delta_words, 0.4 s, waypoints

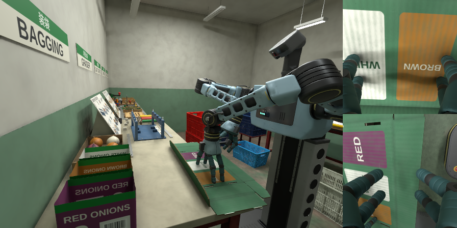R 262 301 723, -37 93 -9, 90 38 23, 46, tips 19 -31 131, 19 31 131, -19 31 131, -19 -31 131. L 165 343 579, 0 100 0, 29 0 -96, 112, tips 18 66 131, 19 -65 132, -19 -66 131, -19 66 131. Base. Camera 1158, 1 19 98, 100 -3 0

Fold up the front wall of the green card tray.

R left 9 down 47 near 3 tipaway 0 open 1t500501500i500500500m500500500r500500500 L left 1 down 11 near 1 ccw 1 close 12t501497501i500503501m500505502r500492503 B500500500
